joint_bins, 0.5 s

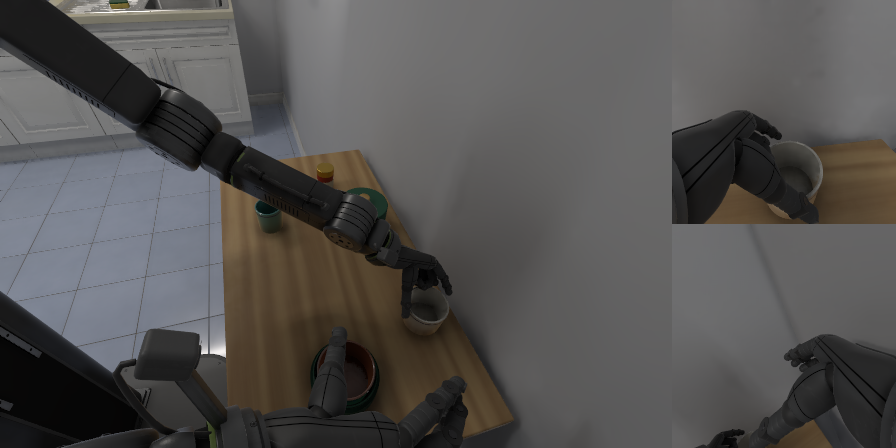R joints -2 7 0 123 23 -47 58, 534 -148 283, 54 74 -40, 83 -55 10, 81, tips 13 -10 103, 18 89 104, 3 90 105, -11 90 102, -24 88 86. L joints 39 4 -44 46 10 -27 76, 670 28 61, 24 -57 -79, -92 -39 0, 58, tips 13 8 104, 13 -87 104, 5 -36 62, -9 -34 56, -18 -33 50. Torso joints 855. Camera 471 -239 543, 8 69 -72, 100 -9 3

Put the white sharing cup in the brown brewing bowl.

128 128 128 128 128 128 128 255 128 128 128 128 128 128 128 128 128 128 128 128 128 128 128 128 127 128 125 128 130 127 153 128 123 128 129 135 129 128 128 128 128 128 128 128 128 128 128
